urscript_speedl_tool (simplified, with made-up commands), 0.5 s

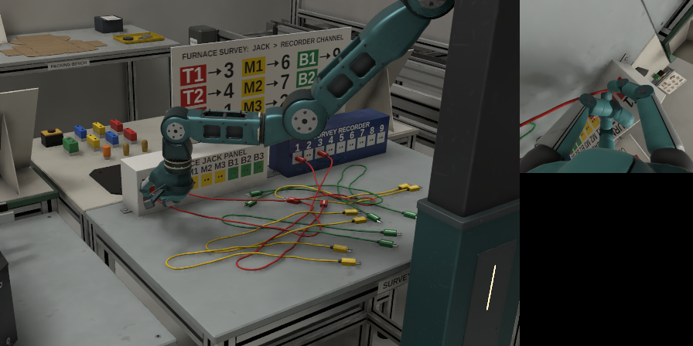R -220 673 1432, -39 72 56, -42 -69 59, 18, tips 0 29 107, 9 5 151, -10 6 151. Base. Camera 730, 1 39 92, 100 -3 0

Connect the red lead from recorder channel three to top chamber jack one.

speedl(in_tool([0.000, 0.005, 0.007, 0.00, 0.00, 0.00]), a=5)
rq_move(190)
set_thumb([0.000, 0.000, -0.006])
set_index([0.016, 0.010, 0.005])
set_middle([-0.014, 0.009, 0.007])
set_base([0.000, 0.000, 0.000])
